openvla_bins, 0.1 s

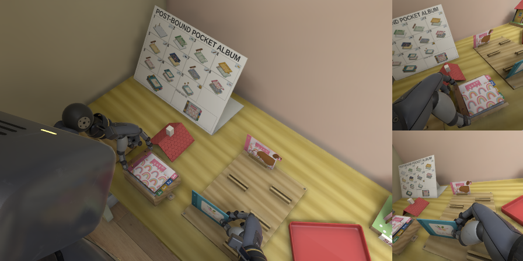R 81 238 858, -57 -3 82, 67 -59 45, 0, tips 15 39 124, 23 51 125, 6 52 125, -10 43 56, -22 41 51. L -172 75 943, 20 81 56, -66 53 -54, 56, tips 15 0 125, 15 -96 125, 7 -45 63, -10 -43 56, -22 -42 51. Base. Camera 896, 2 -60 -80

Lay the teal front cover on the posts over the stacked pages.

128 128 128 128 128 128 0 128 128 128 128 128 128 128 128 128 128 128 128 128 128 128 128 128 128 128 128 128 107 128 128 128 128 128 128 128 128 128 128 128 128 128 128 128 128 128 128
